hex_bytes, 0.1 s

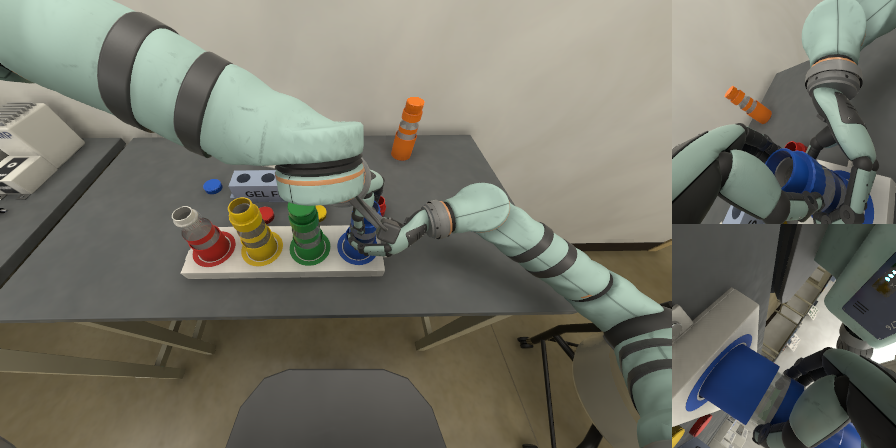R 47 347 237, -82 29 49, -52 0 -86, 40, tips 13 13 104, 18 65 105, 3 64 105. L 46 300 235, 0 100 1, -52 0 -85, 39, tips 24 -13 104, 16 -67 105, 2 -63 105. Base. Head 0 43. Camera 440, 0 81 59, 100 0 0

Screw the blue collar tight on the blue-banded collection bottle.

800800800800800800B7B8008008008008008008008008008007FB7FD7F1804818B217E28047F380D81B7FD800800800800800800800800
